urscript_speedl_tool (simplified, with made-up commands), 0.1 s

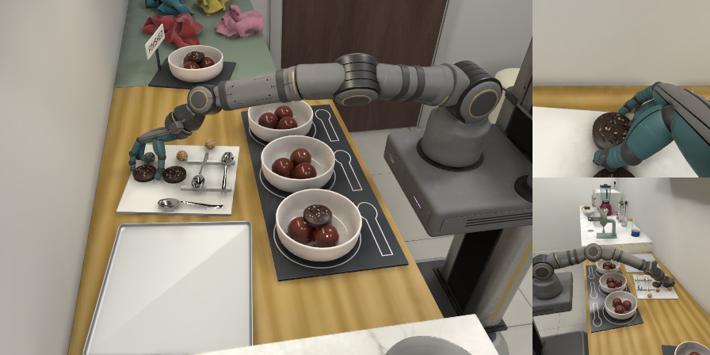R -271 677 836, -24 85 -47, -89 0 45, 38, tips 13 4 104, 13 72 105, 5 37 62. Base. Camera 697, 0 64 77, 100 0 0

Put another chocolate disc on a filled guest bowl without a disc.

speedl(in_tool([0.000, 0.000, 0.000, 0.00, 0.00, 0.00]), a=5)
rq_move(194)
set_thumb([-0.005, 0.019, 0.000])
set_index([0.001, -0.026, 0.000])
set_middle([0.000, 0.000, 0.000])
set_base([0.000, 0.000, 0.00])
